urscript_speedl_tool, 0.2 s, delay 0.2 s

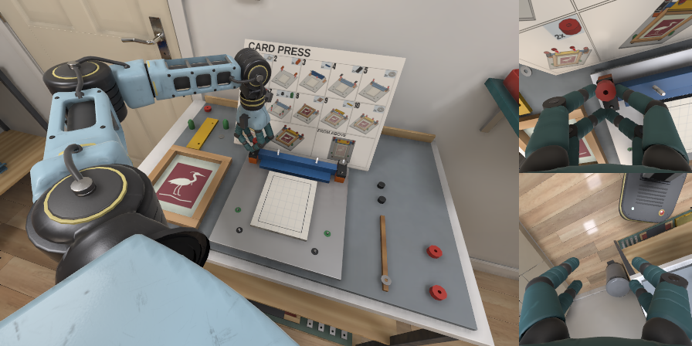R 429 381 -120, -1 100 0, -77 0 64, 70, tips 19 -43 131, 19 43 131, -19 43 131, -19 -43 131. L -17 460 493, 0 100 0, 85 0 -53, 19, tips 19 18 130, 19 -17 131, -19 -5 127, -19 6 127. Base. Head 47 50. Camera 534, 0 77 64, 100 0 0

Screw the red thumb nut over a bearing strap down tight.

speedl(in_tool([0.000, 0.000, 0.000, 0.00, 0.00, 0.00]), a=5) # right
rq_move(95) # right
set_thumb([0.000, 0.000, 0.000]) # right
set_index([0.000, 0.000, 0.000]) # right
set_middle([0.000, 0.000, 0.000]) # right
set_ring([0.000, 0.000, 0.000]) # right
speedl(in_tool([0.007, -0.037, 0.000, 0.00, 0.00, 2.11]), a=5) # left
rq_move(246) # left
set_thumb([0.000, 0.000, 0.000]) # left
set_index([0.000, 0.000, 0.000]) # left
set_middle([0.000, 0.000, 0.000]) # left
set_ring([0.000, 0.000, 0.000]) # left
set_base([0.000, 0.000, 0.00])
set_head([0.00, 0.00])
